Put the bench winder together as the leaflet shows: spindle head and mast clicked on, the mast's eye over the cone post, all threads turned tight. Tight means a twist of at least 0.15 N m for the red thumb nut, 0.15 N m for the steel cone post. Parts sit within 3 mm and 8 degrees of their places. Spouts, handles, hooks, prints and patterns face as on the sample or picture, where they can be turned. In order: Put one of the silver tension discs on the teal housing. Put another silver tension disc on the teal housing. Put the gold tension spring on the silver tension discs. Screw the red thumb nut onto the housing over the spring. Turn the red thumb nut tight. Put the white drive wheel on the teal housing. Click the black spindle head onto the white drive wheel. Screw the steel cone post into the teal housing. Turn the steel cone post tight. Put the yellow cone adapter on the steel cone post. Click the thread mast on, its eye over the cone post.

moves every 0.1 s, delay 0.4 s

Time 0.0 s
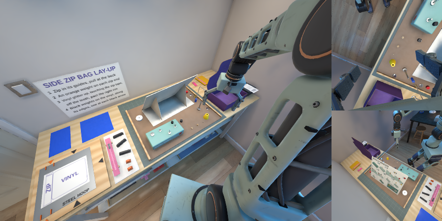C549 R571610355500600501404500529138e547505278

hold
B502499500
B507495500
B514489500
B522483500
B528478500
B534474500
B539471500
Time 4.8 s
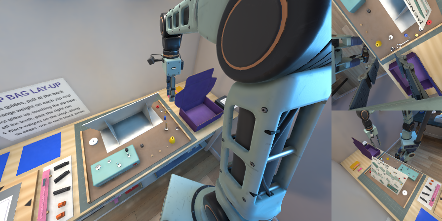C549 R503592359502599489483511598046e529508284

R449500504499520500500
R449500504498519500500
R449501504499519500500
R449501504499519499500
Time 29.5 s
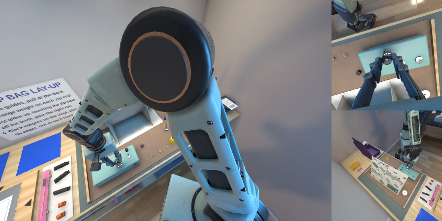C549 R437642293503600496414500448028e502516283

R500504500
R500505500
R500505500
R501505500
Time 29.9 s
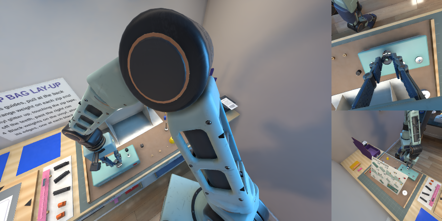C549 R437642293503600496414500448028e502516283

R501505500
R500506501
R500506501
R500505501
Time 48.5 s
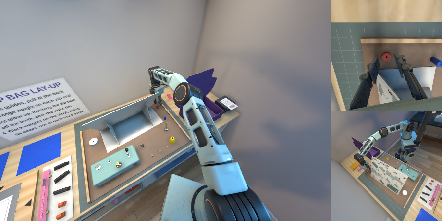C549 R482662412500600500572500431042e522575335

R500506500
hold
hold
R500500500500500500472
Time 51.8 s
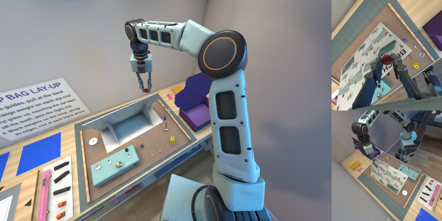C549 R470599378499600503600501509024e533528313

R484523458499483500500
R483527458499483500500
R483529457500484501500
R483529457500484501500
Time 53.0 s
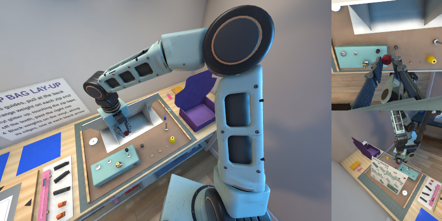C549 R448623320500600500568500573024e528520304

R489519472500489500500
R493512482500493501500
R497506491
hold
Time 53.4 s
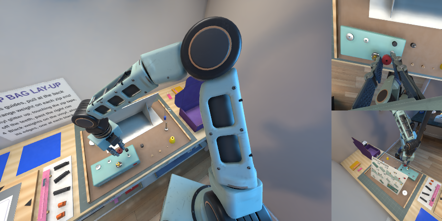C549 R442634304500600501552500585024e518523305

hold
hold
R500501501
R500503501
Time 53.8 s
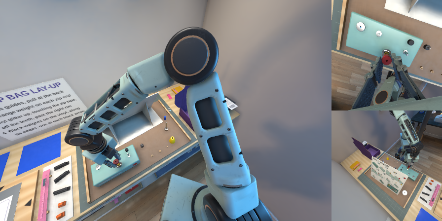C549 R438642293500600500540500592024e512526305

R500504501
R500504501
R500504500
R500504500
R500505500
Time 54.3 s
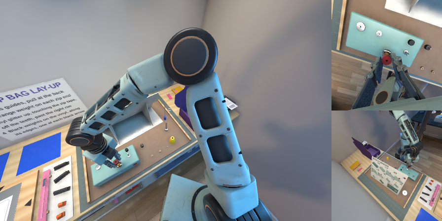C549 R438642293499600500540500592024e512526306

R500505500
R500504500
hold
hold
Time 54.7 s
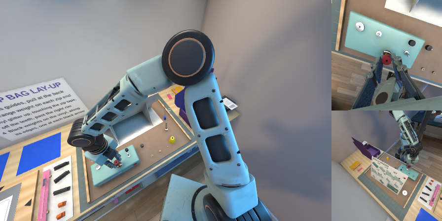C549 R438644293499600500540500592024e511527306

R500501501500515500500
R500501501500531500500
R500501501500542500500
R500501501500549500500
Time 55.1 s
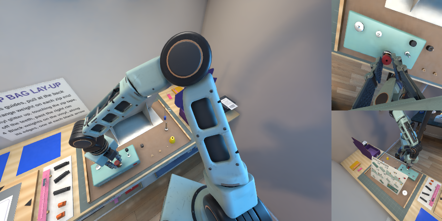C549 R438646293499600500540500592024e511528307

R500501501500553500500
R500501501500552499500
R500501501500552499500
R500502501500553500500
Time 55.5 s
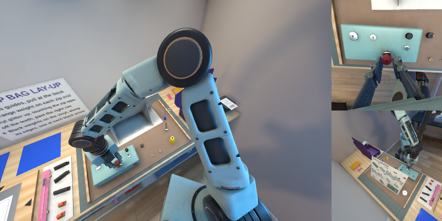C549 R438646293499600500571500570024e509525303

R500502501501553499500
R500502501500552499500
R500502501500552499500
R500502501500552499500
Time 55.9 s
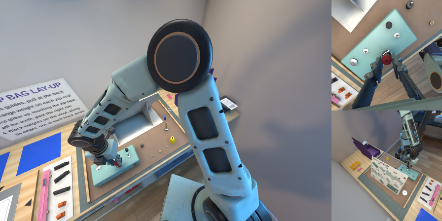C549 R438645293499600500600501510024e507521295

R500502501500553499500
R501502501500552499500
R501502501500552499500
R501502501500553499500
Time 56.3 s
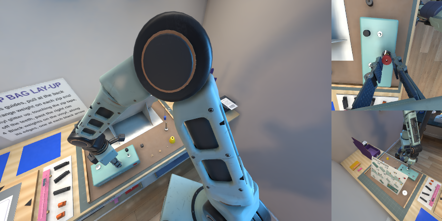C549 R437645293499600500571500430024e504518288

R501502501500552499500
R501502501500552499500
R501502501500552499500
R501502501500553499500
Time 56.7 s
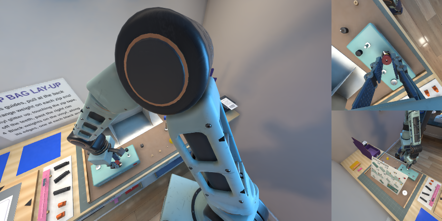C549 R437645293499600500500500400024e501516282

R501502501500552499500
R501503501500552499500
R501503501501553499500
R501503501501552499500
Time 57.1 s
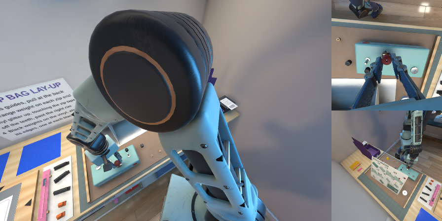C549 R437645293499600500430499429024e499515276

R502503501500552499500
R502503501500552499500
R502503501500552498500
R502503501500552498500
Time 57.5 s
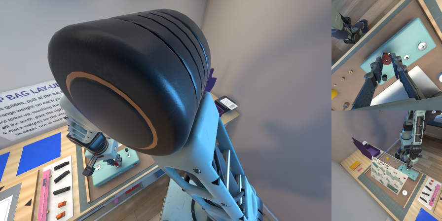C549 R437645293499600500400499499024e496514270

R502503501500553498500
R502503501500553499500
R502503501500552499500
R502503501500550499500
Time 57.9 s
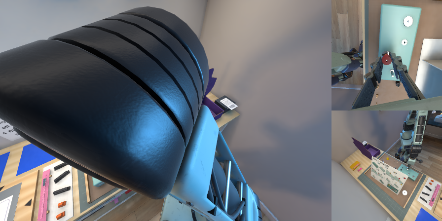C549 R437645293499600500428499569024e494514265

R502503501500538498500
R502503501500524498500e492504489
R502503501500519499500e492505487
R502503501501518499500
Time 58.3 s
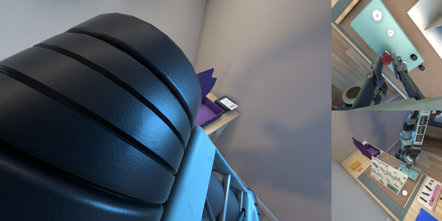C549 R437645293499600500488500599024e492515259

R502503501501517499500e493504489
R502503501500514499512
R502503501500508499500
hold
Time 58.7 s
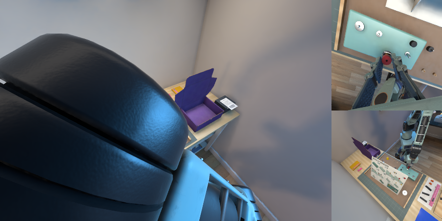C549 R437645293499600500541501591024e489516254

hold
hold
hold
hold
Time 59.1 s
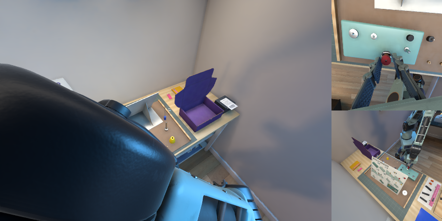C549 R438646293499600499559501581035e488517251

hold
R500500500500485500500e500500500
R500500500500469500500e501500500
R500500500500457500500
R500500501500451500500
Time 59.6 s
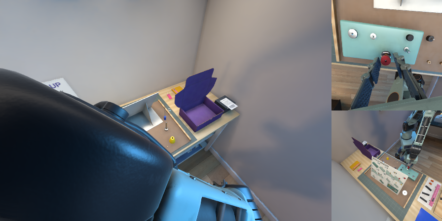C549 R438646293500600500559500581037e487517251

R500499501500448500500
R499499500499448500500
R499500500499448500500
R500500501500448500500
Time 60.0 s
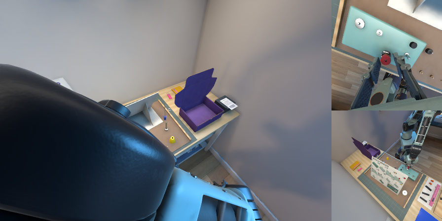C549 R438646293500600500532500595037e488517252

R500500500500449501500
R500500499499448501500
R500500500499448500500
R499499500500448500500
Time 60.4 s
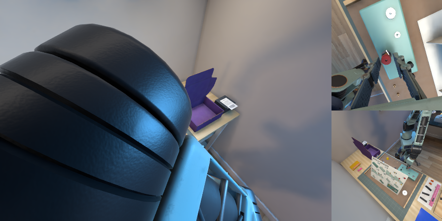C549 R438646293500600500448500585037e491515259

R499499500500447500500e504499510
R500500500500448500500
R500500500499448500500
R500500499499448500500
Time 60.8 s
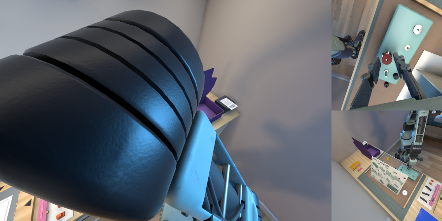C549 R438646293500600501403499525037e494514264

R500500500500447500500
R500500499500448500500
R500500499500448500500
R500500500500448500500
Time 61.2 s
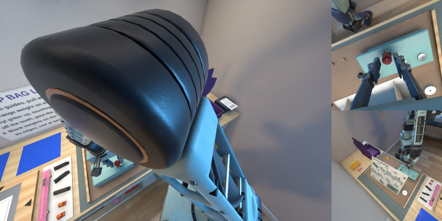C549 R438646293499600501414500450037e496514269

R500500500500448500500
R500499500499448500500
R500499500499448500500
R500500500500448500500e505503511
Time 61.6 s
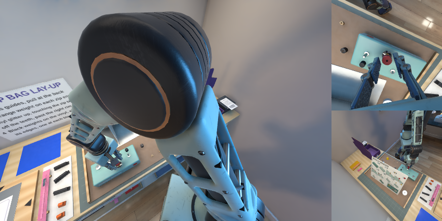C549 R438646293499600501475500403037e499515275

R500500500500448500500
R500500500500447500500
R500500501500448500500
R501500500500448500500
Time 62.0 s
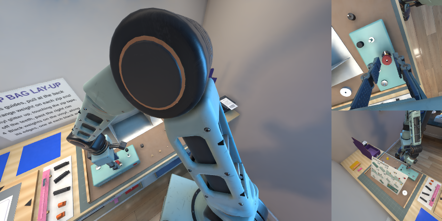C549 R438646293499600500541500409037e501516282

R500499500499448500500
R500500500499448500500
R500500500500448501500
R500500499500448501500
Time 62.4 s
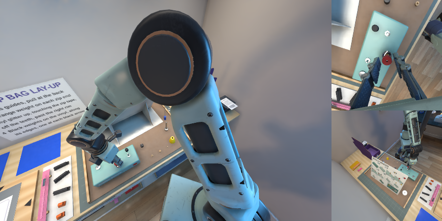C549 R438645293500600500597500474037e504518287

R500500500500449500500
R500500501500451500477
R500500501500468500500
R500500500500487500500
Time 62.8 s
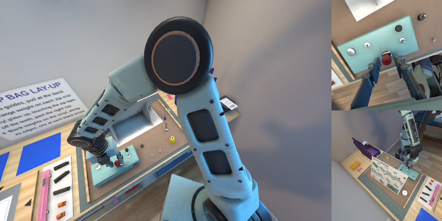C549 R438645293500600500591500541037e507521295

hold
hold
R501500501500516500500
R501500501500532500500
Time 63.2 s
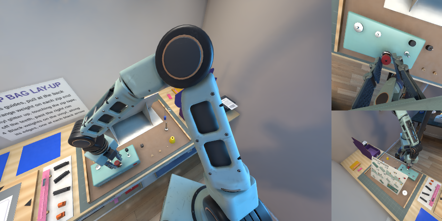C549 R438645293500600500541500591029e509524302

R501500501500544500500
R501500500500550500500
R501500500500553500500
R501500500500553499500
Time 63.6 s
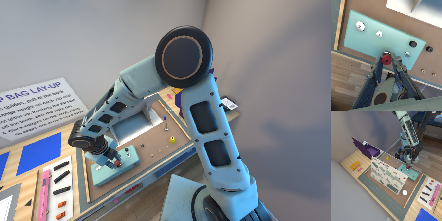C549 R438645293500600500543500590024e509524301

R501500500500553499500
R501500500500553499500
R501500500500552499500
R500500500500552499500
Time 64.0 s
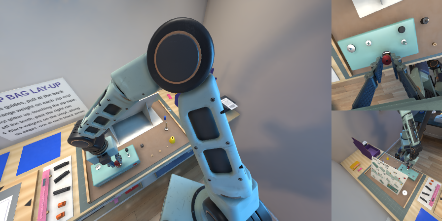C549 R438645293499600500591501541024e507520295

R500500500500552499500
R500500500500552499500
R500500500500552499500
R500500501500553499500
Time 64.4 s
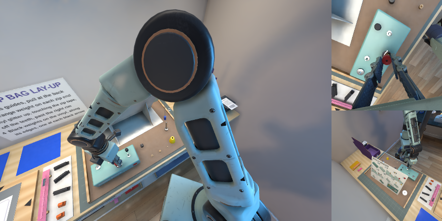C549 R438645293499600500594501465024e504517288

R500500501500552500500
R500500501500550500500
R500500501500538500500
R500500501500525500500
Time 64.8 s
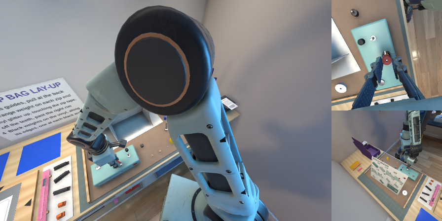C549 R438645293499600500542501409024e502515281

R500500501500518500500
R500500501500517500500
R500500501500517500500
R500500501501520500500
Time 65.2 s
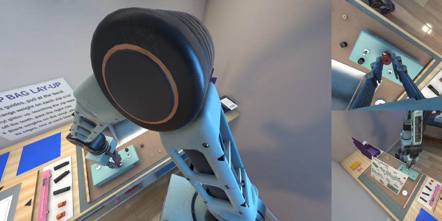C549 R438645293499600500473500404024e499514276

R500500501501531499500
R500500501500544499500
R500501502500551499500
R501501502501552499500
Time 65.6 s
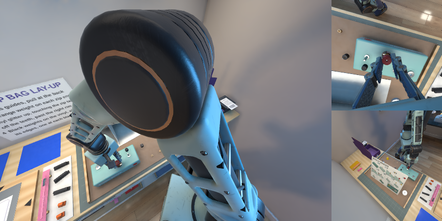C549 R438645293499600500449499414024e499514274

R501501502501553499500
R501501502501553499500
R501500502501552499500
R501500502501552499500e491501483
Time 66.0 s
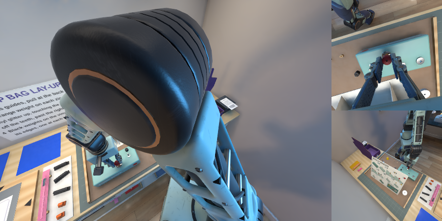C549 R438645293499600499410499457024e497514270

R501500502501552499500
R501500502501552499500
R501500502500552499500
R502500502500552499500
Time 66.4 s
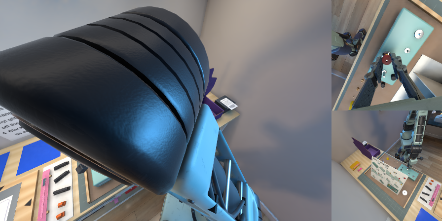C549 R437645293499600500406499534024e495514265

R502500502500553499500
R502500501500553499500
R502500501500552499500
R502500501500549499512
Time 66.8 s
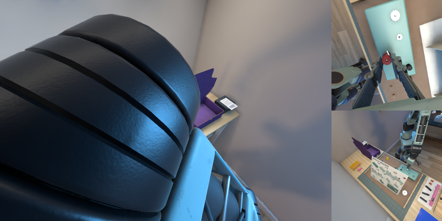C549 R437645293499600500448499585024e492515259

R502500501500532499500
R500500501500512499500
R500501500500503499500
hold
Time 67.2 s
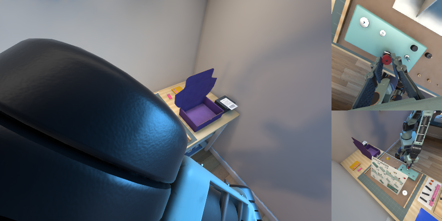C549 R437645293499600500533501594024e489516253

hold
hold
R500500500500484500500
R500500500500468500500e502499503
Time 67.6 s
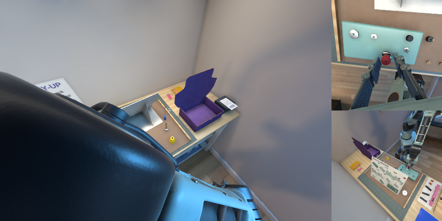C549 R438645293499600500559500581036e488517251

R500500500500457500500
R500500499500451500500
R500500500500449500500
R500500501499448500500
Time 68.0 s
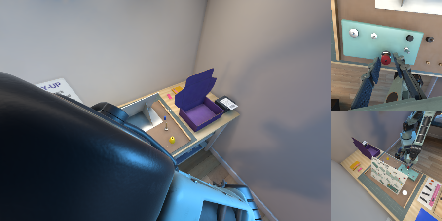C549 R438645293500600500552500586036e488517251

R499500500499447500500
R500500500500448501500
R500500500500448501500
R500499500499448500500
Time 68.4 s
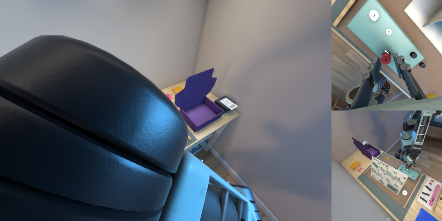C549 R438645293500600501485499599036e490516255

R499499500499448500500e504499510
R500500500500448500500
R500500499500448500500
R500500500500448500500
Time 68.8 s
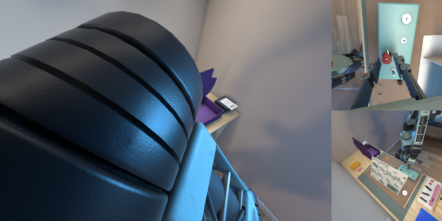C549 R438645293499600501419499559036e493514261

R500500501500448500500
R500500500500448500500
R500500500499447500500
R500500500499448500500
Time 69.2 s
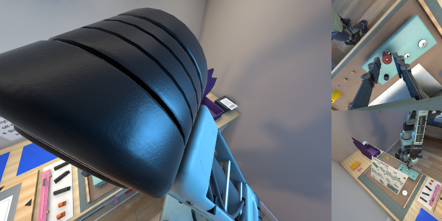C549 R438645293500600501401500485036e495514266

R500500500500448500500
R500500499500448500500
R500500500500448500500
R500500501500448500500
